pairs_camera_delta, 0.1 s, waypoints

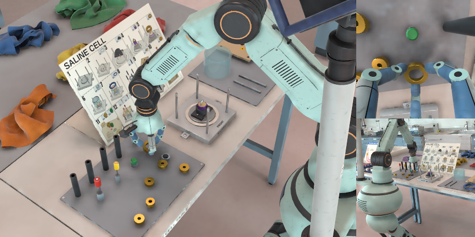R -88 81 1432, 0 71 71, -25 -68 69, 36, tips 0 -25 147, 23 13 146, -23 13 146. Base. Camera 1100, -1 -71 -70

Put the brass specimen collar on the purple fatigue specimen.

position x=+32 y=-65 z=-22 grip=-15 thumb thumb_x=+0 thumb_y=+10 thumb_z=-4 index index_x=-12 index_y=-6 index_z=-5 middle middle_x=+13 middle_y=-7 middle_z=-5 | base forward=+0 left=+0 turn_left=+0.0
